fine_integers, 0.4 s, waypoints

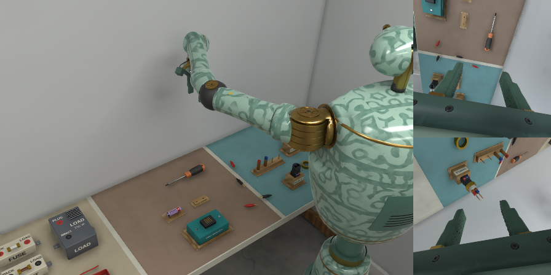R 526 -242 247, 39 75 -53, -61 64 47, 58. L 558 422 454, 0 -1 -100, 94 35 0, 62. Base. Camera -853 761 1373, 76 -21 -61, -25 -97 2
52558,-24157,24748,-5809,22225,9476,5773,55835,42208,45406,17931,25777,-82,6161,0,0,0

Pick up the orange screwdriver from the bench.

51126,-24114,25226,-12290,19054,7123,5773,55864,42206,45376,17944,25768,-79,6161,0,-3,1
